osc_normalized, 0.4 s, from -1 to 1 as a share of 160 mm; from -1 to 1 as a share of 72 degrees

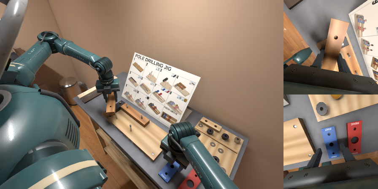R 362 -258 54, 0 0 -100, -2 -100 0, 59. L 380 161 115, 0 1 -100, 77 -64 -1, 40. Base. Camera 120 -338 618, 53 53 -66, 70 -72 -2

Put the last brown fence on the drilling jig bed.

[0.000, 0.000, 0.000, 0.000, 0.000, 0.000, -0.08, -0.059, -0.304, 0.031, 0.004, 0.001, 0.227, 0.44, 0.000, 0.000, 0.000]
